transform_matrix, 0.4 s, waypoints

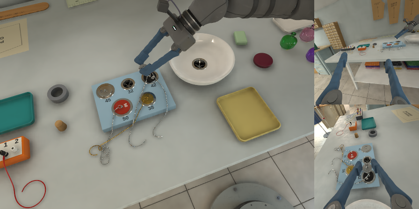R 649 -280 82, 64 51 -58, 62 -79 -1, 30. L 489 322 147, 77 -63 -7, -61 -71 -35, 124. Camera 472 110 572, 18 -47 -86, -96 -28 -4
right matrix: 0.465 0.616 0.636 0.649 0.352 -0.788 0.505 -0.280 0.812 -0.011 -0.583 0.082; gripper: 0.030
left matrix: -0.175 -0.614 0.769 0.489 -0.316 -0.705 -0.635 0.322 0.933 -0.354 -0.071 0.147; gripper: 0.124

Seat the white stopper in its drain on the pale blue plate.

right matrix: 0.491 0.537 0.686 0.695 0.316 -0.844 0.434 -0.243 0.812 0.003 -0.584 0.055; gripper: 0.020
left matrix: -0.175 -0.615 0.769 0.489 -0.316 -0.704 -0.635 0.322 0.932 -0.354 -0.071 0.147
